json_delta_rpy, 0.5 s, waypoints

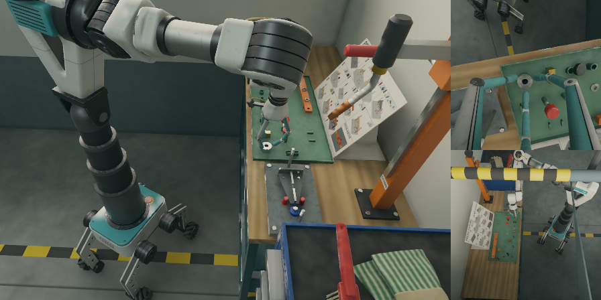R 315 -504 826, 7 8 -99, 97 -23 5, 42, tips 0 -28 199, 23 13 199, -24 13 199. Base. Camera -433 -735 1583, 61 33 -72, 49 -87 2

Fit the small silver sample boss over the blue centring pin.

{"arm": {"position": {"x": -0.5, "y": 0.0, "z": -8.8}, "rotation": {"roll": -0.2, "pitch": -0.3, "yaw": 0.0}, "grip": 0.31, "thumb": {"thumb_x": 0.0, "thumb_y": -5.4, "thumb_z": 0.0}, "index": {"index_x": 5.6, "index_y": 3.5, "index_z": -0.1}, "middle": {"middle_x": -5.6, "middle_y": 3.3, "middle_z": -0.1}}, "base": {"forward": 0.1, "left": 0.1, "turn_left": 0.0}}
